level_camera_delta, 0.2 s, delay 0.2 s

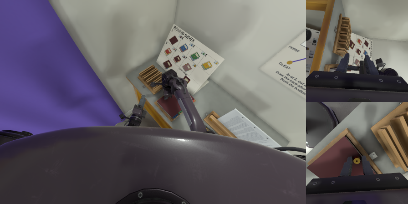R 86 707 375, 0 100 0, -12 0 99, 25. L -58 651 321, 28 5 96, 2 -100 5, 40. Base. Camera 763, 0 91 42, 100 0 0

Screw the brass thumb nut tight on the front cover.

R500500501499399500500 L500500500500500500500 B500500500
